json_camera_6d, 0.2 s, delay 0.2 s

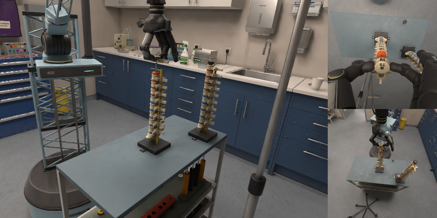R -30 -207 918, -2 93 37, 64 -27 72, 32, tips 0 -29 158, 30 95 176, 0 26 160, -30 94 176. Camera 557, 6 -93 -36
{"arm": {"position": [-0.030, -0.207, 0.918], "rotation": [-0.772, -0.246, 0.586, 0.635, -0.273, 0.723], "gripper": 0.032, "thumb": [0.000, -0.029, 0.158], "index": [0.030, 0.095, 0.176], "middle": [0.000, 0.026, 0.160], "ring": [-0.030, 0.094, 0.176]}}

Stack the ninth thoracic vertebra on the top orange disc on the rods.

{"arm": {"position": [-0.030, -0.204, 0.919], "rotation": [-0.772, -0.246, 0.586, 0.635, -0.275, 0.722], "gripper": 0.017, "thumb": [0.000, -0.026, 0.156], "index": [0.030, 0.095, 0.176], "middle": [0.000, 0.019, 0.158], "ring": [-0.030, 0.095, 0.176]}}
